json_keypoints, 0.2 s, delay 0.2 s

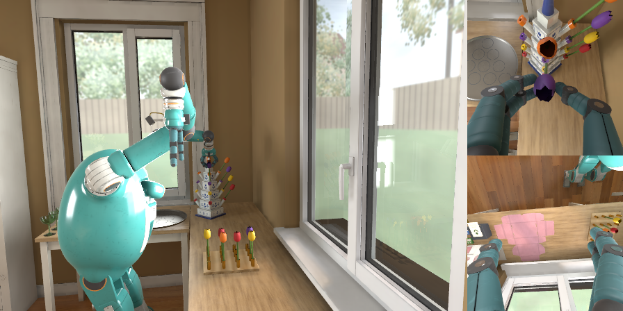R 288 -418 557, 0 0 -100, 0 100 0, 126, tips 0 -75 146, 12 74 147, -12 74 147. L 411 635 396, 1 57 -82, 100 -2 0, 23, tips 0 22 145, 12 -20 147, -12 -17 146. Base. Camera 366 -1341 656, 10 99 -10, 99 -11 -2
{"right": {"points": [287.5, -417.5, 676.8, 287.6, -490.7, 556.9, 287.7, -344.6, 556.7], "thumb": [0.0, -74.9, 145.6], "index": [11.5, 73.6, 146.7], "middle": [-11.5, 73.6, 146.7]}, "left": {"points": [409.6, 566.1, 493.9, 432.4, 634.5, 395.6, 389.2, 635.3, 395.5], "thumb": [0.0, 21.8, 144.9], "index": [11.5, -20.1, 146.5], "middle": [-11.5, -17.0, 146.3]}, "base": [0.0, 0.0, 0.000]}

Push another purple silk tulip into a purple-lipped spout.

{"right": {"points": [287.6, -417.5, 676.6, 287.7, -490.8, 556.8, 287.8, -344.7, 556.5]}, "left": {"points": [412.5, 573.2, 488.6, 426.0, 641.9, 390.1, 397.9, 642.1, 390.5], "thumb": [0.0, 11.8, 141.3], "index": [11.5, -11.1, 143.5], "middle": [-11.5, -9.8, 144.1]}, "base": [0.0, 0.1, 0.000]}
